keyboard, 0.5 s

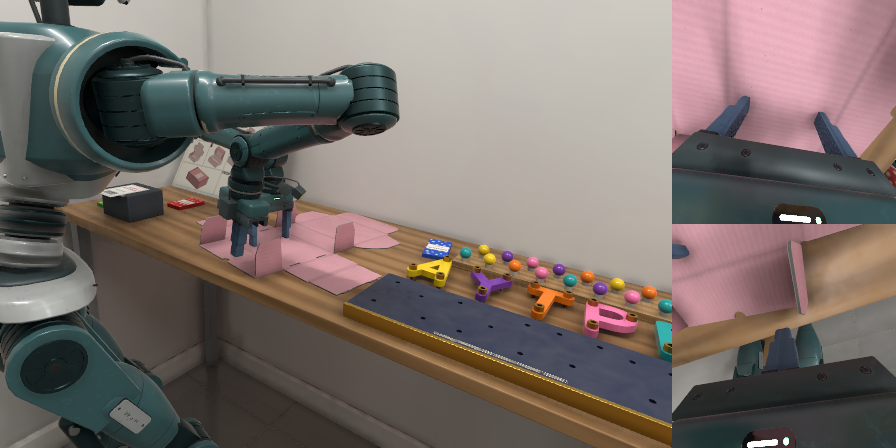R -180 350 853, -13 99 4, 70 12 -70, 0. L -141 393 1056, 0 100 0, -70 0 -71, 91. Base. Camera 408, 2 31 95, 100 -7 0

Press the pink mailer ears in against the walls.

R> d25 f11 s17 k1
